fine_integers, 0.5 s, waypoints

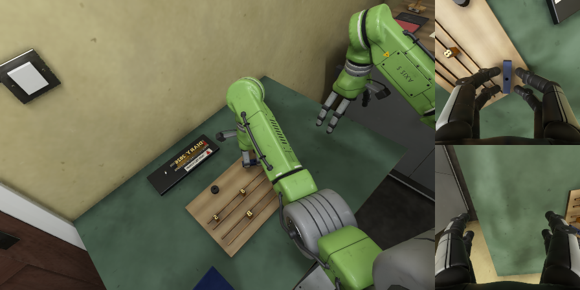R 421 -184 130, 0 0 -100, 0 100 0, 126, tips 18 -74 147, 18 74 147, -18 74 147, -18 -74 147. L 521 80 50, 1 0 -100, 87 -48 0, 24, tips 18 20 146, 18 -20 147, -18 -20 146, -18 20 146. Base. Camera 160 336 703, 56 -25 -79, -57 -81 -16
42079,-18393,12972,2,-31399,-7,12610,1842,-7384,14667,1842,7366,14673,-1842,7366,14673,-1842,-7365,14673,52099,8005,4982,27051,15931,81,2370,1843,1997,14614,1842,-1973,14668,-1842,-2025,14620,-1842,1999,14646,0,0,0

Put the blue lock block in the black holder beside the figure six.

42081,-18398,12965,1,-31408,-1,12610,1842,-7381,14668,1842,7362,14675,-1842,7362,14675,-1842,-7362,14674,52094,8075,2532,27119,15880,41,2400,1843,2004,14613,1842,-2003,14677,-1842,-2033,14615,-1842,1992,14639,-15,2,1
